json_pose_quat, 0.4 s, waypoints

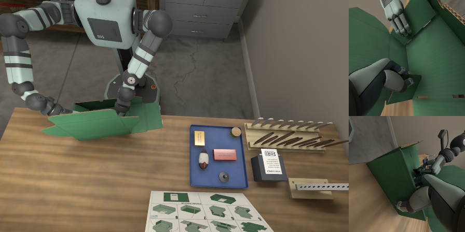R 586 -56 858, 35 13 -93, -27 96 3, 37, tips 13 17 104, 17 67 105, 4 66 105, -10 63 102. L 558 130 862, 10 16 -98, -71 70 4, 0, tips 15 -33 103, 18 -43 106, 2 -40 104, -10 -38 101. Base. Camera 857 367 1687, -41 3 -91, -9 99 7
{"right": {"position": [0.586, -0.056, 0.858], "rotation": [0.183, -0.132, 0.973, 0.042], "gripper": 0.037, "thumb": [0.013, 0.017, 0.104], "index": [0.017, 0.067, 0.105], "middle": [0.004, 0.066, 0.105], "ring": [-0.010, 0.063, 0.102]}, "left": {"position": [0.558, 0.130, 0.862], "rotation": [0.076, -0.383, 0.919, 0.054], "gripper": 0.000, "thumb": [0.015, -0.033, 0.103], "index": [0.018, -0.043, 0.106], "middle": [0.002, -0.040, 0.104], "ring": [-0.010, -0.038, 0.101]}, "base": [0.000, 0.000, 0.000]}

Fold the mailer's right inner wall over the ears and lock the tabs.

{"right": {"position": [0.595, -0.060, 0.847], "rotation": [0.268, -0.131, 0.953, 0.055], "gripper": 0.025, "thumb": [0.013, 0.024, 0.103], "index": [0.017, 0.060, 0.105], "middle": [0.004, 0.060, 0.105], "ring": [-0.010, 0.058, 0.102]}, "left": {"position": [0.558, 0.130, 0.860], "rotation": [0.076, -0.383, 0.919, 0.056], "thumb": [0.018, -0.069, 0.080], "index": [0.014, -0.016, 0.090], "middle": [0.005, -0.031, 0.098], "ring": [-0.009, -0.036, 0.100]}}
